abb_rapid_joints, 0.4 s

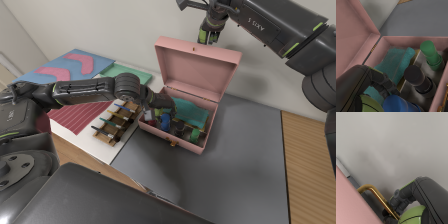R joints 102 0 -80 58 -111 79 -134, 610 69 281, -1 0 -100, 98 21 -1, 0, tips 16 43 122, 24 53 124, 6 51 123, -10 43 56, -22 42 51. L joints 65 62 -69 134 62 -63 32, 382 139 103, -1 -2 -100, -75 66 -1, 29, tips 16 -23 124, 25 -66 125, 6 -67 125, -10 -43 56, -22 -42 51. Torso joints 352. Base. Head 19 52. Camera 93 27 534, 58 21 -79, 33 -94 0
T_ROB_R: MoveAbsJ [102.4,0.4,-79.9,57.9,-111.1,79.5,-133.7], vmax, fine, tool0;
T_ROB_R: g_MoveTo 0.0;
T_ROB_R: Set_thumb [16.3,43.2,121.9];
T_ROB_R: Set_index [23.5,52.8,123.9];
T_ROB_R: Set_middle [6.2,51.1,122.9];
T_ROB_R: Set_ring [-10.0,43.1,55.7];
T_ROB_R: Set_little [-21.9,42.0,51.2];
T_ROB_L: MoveAbsJ [65.1,61.6,-69.5,134.3,62.5,-63.5,32.1], vmax, fine, tool0;
T_ROB_L: g_MoveTo 29.3;
T_ROB_L: Set_thumb [15.5,-22.5,124.1];
T_ROB_L: Set_index [24.6,-66.5,124.9];
T_ROB_L: Set_middle [6.0,-67.2,124.7];
T_ROB_L: Set_ring [-10.0,-43.1,56.0];
T_ROB_L: Set_little [-22.1,-42.0,50.6];
Set_torso [351.7];
Set_base [0.0,0.0,0.0];
Set_head [19.5,51.6];

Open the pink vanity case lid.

T_ROB_R: MoveAbsJ [102.5,0.2,-79.9,57.6,-111.1,79.4,-133.9], vmax, fine, tool0;
T_ROB_R: Set_thumb [16.3,41.0,122.0];
T_ROB_R: Set_index [23.4,55.0,123.9];
T_ROB_R: Set_middle [6.3,53.6,122.9];
T_ROB_R: Set_ring [-10.2,43.4,55.4];
T_ROB_R: Set_little [-21.4,41.2,51.6];
T_ROB_L: MoveAbsJ [65.0,61.5,-69.5,134.1,62.5,-63.5,32.0], vmax, fine, tool0;
T_ROB_L: g_MoveTo 30.2;
T_ROB_L: Set_thumb [15.8,-20.1,124.2];
T_ROB_L: Set_index [24.8,-68.5,125.0];
T_ROB_L: Set_middle [6.1,-69.2,124.7];
T_ROB_L: Set_ring [-10.2,-42.5,55.8];
T_ROB_L: Set_little [-21.7,-42.0,50.5];
Set_base [-0.1,0.0,0.0];
Set_head [19.4,51.6];
